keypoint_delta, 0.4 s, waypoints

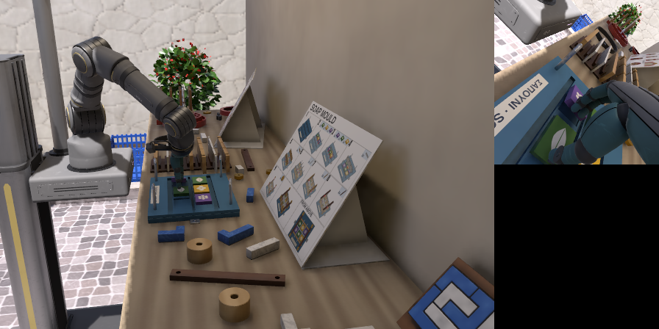R -191 435 1163, 1 100 -1, -15 1 99, 54, tips 13 4 105, 18 70 105, 4 70 104. Base. Camera 490, 0 32 95, 100 0 0

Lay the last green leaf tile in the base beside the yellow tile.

R504499507504500474494499527t500500500i503534491m500537495 B500500500
